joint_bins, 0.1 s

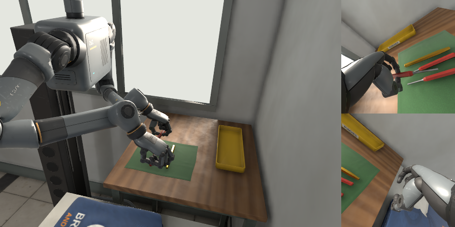R joints -21 62 -21 140 9 -65 61, 408 -278 125, 0 -1 -100, 99 -13 0, 20, tips 17 21 108, 26 71 109, 6 44 75, -13 40 67. L joints -10 12 -57 113 -39 -78 67, 389 13 54, 9 -1 -100, -98 -18 -8, 1, tips 16 -32 107, 25 -55 108, 6 -45 63, -13 -42 57. Torso joints 810. Base. Camera 495 -880 651, -7 88 -47, 99 10 5

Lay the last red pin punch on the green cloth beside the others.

128 128 128 128 128 128 128 52 128 128 128 128 128 128 128 128 128 128 128 128 133 128 114 124 124 119 142 1 128 128 128 128 128 128 128 128 128 128 128 128 128 128 128 128
